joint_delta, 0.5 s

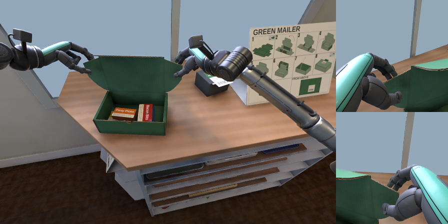R joints 53 37 -48 106 34 -49 69, 599 -32 181, 28 61 -74, 95 -8 30, 32, tips 15 23 125, 24 71 125, 6 70 125, -10 40 66, -21 39 60. L joints 35 40 -4 89 76 -61 8, 612 275 188, 21 -64 -74, -95 3 -30, 32, tips 15 -22 125, 24 -69 126, 7 -70 126, -10 -40 66, -21 -39 59. Torso joints 288. Base. Head 0 42. Camera 118 0 473, 69 0 -73, 0 -100 0

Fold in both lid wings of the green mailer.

R500500500500500500500483t500509500i500492500m500490500r500500500l500500500 L500500500500500500500480t500490500i500512500m500510500r501500500l501500500 B500500500
